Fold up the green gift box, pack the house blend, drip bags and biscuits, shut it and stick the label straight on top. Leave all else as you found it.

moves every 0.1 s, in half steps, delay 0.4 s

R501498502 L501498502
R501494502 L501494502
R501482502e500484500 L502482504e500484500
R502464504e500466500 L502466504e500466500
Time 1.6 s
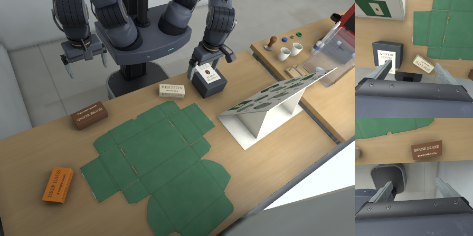C559 R446661382500600500417500445110e428577454 L550659391500600500416500445110e553590469

R502450504e500454500 L501450502e500454500
R500442504e499454503 L499442503e500454500
R499448503e500456500 L499448503e500456500
R501452502e500456500 L502452504e500456500
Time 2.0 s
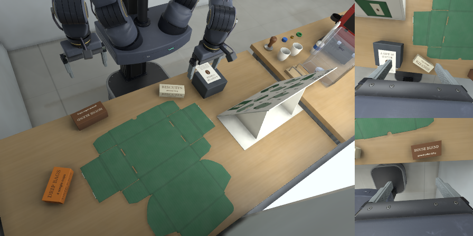C559 R446657382500600500417500445110e428574454 L550655391500600500416500445110e553587469

R501456502e501456497 L502456504e500458500
R501454502e499456498 L501454502e500456500
R500456504e499456498 L499456503e499456498
R502458504e501456497 L501460502e501456497
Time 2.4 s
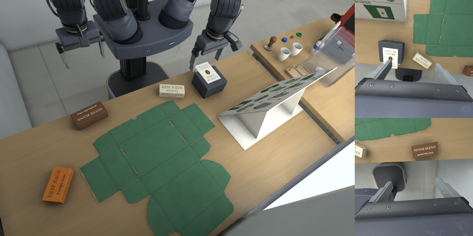C559 R446647382500600500417500445110e428565455 L550645391500600500416500445110e553578469

R501468502e502456495 L502468504e501458497
R501484502e502474495 Le502474499
hold
hold
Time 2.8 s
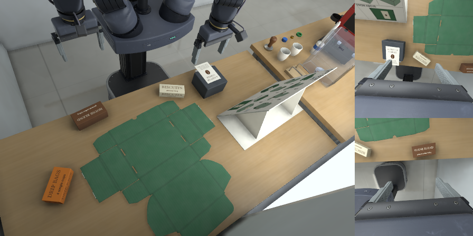C559 R446638382500600500417500445110e428555455 L550636391500600500416500445110e553568469

hold
hold
hold
B504495499
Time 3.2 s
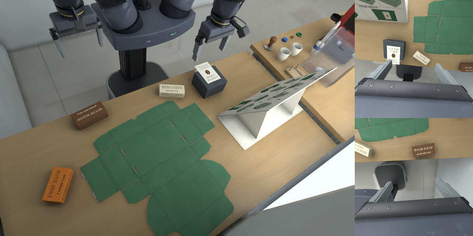C559 R446636382500600500416500445110e428552454 L550634391500600500416500445110e553565469

B510486498
B519475497
B526464496
B532456494
B536450493
